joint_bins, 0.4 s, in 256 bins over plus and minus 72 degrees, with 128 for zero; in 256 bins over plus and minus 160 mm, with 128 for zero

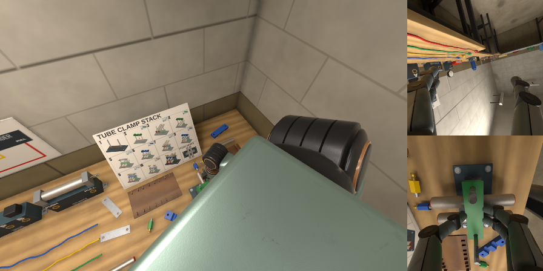R joints -29 16 121 17 -90 -152, 265 -275 79, 1 6 -100, -94 33 1, 26, tips 0 -23 144, 12 20 146, -12 20 146. L joints -42 21 104 -74 -51 5, 302 502 133, 63 72 -29, -65 69 30, 126, tips 0 75 145, 12 -74 147, -12 -74 147. Torso joints 932. Base. Head -47 54. Camera 100 -54 824, 40 -43 -81, -73 -68 0

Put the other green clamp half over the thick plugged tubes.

128 128 129 127 126 128 22 128 128 128 128 128 128 128 128 128 128 128 128 128 128 128 255 128 128 128 128 128 128 128 128 128 128 128 128 128 128 128
